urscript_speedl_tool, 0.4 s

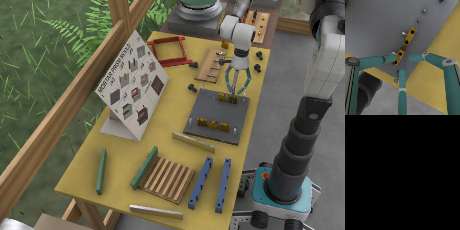R 230 1094 1108, -6 99 -10, 34 12 93, 28, tips 0 -20 200, 17 10 199, -18 10 200. Base. Camera 1166, -3 74 67, 100 4 0

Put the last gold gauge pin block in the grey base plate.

speedl(in_tool([0.078, 0.217, -0.071, -0.08, -0.01, 0.21]), a=5)
rq_move(197)
set_thumb([0.000, -0.014, 0.001])
set_index([0.016, 0.007, -0.001])
set_middle([-0.012, 0.007, 0.000])
set_base([0.000, 0.000, 0.000])
